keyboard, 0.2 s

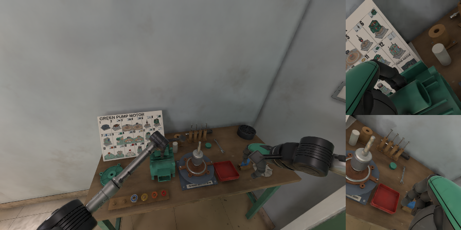R 278 416 277, 1 100 -1, -2 1 100, 27, tips 15 18 124, 15 76 125, 6 44 74, -10 40 66, -21 39 59. L -61 558 470, 0 100 2, 19 2 -98, 35, tips 13 -20 125, 23 -70 126, 8 -71 127, -10 -43 56, -22 -42 51. Base. Camera 733, 0 56 83, 100 0 0

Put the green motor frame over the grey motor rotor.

R> x1 L> a1 r3 s2 k1 x15
